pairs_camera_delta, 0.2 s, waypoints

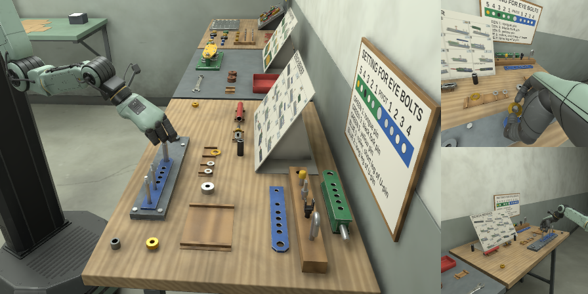R -166 -25 1077, 29 64 71, 71 35 -61, 17, tips 22 30 129, 23 80 131, 8 53 81, -13 50 72. Base. Camera 626, -1 -86 -50

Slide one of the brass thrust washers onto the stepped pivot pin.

position x=+0 y=+13 z=+8 grip=-3 thumb thumb_x=+0 thumb_y=+1 thumb_z=-2 index index_x=+0 index_y=-3 index_z=-1 middle middle_x=+0 middle_y=+0 middle_z=+0 ring ring_x=+0 ring_y=+0 ring_z=-1 | base forward=+0 left=+0 turn_left=+0.0
